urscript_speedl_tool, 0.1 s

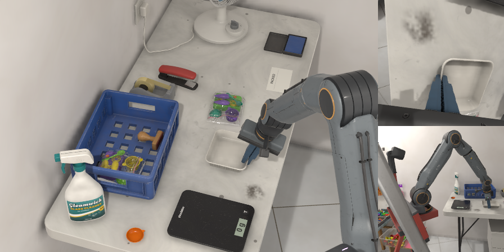R 193 1460 1290, -22 95 24, -91 -29 29, 2. Camera 2219, 1 71 70, 100 -1 0

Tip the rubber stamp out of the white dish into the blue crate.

speedl(in_tool([0.000, 0.000, 0.000, 0.00, 0.00, 0.00]), a=5)
rq_move(212)
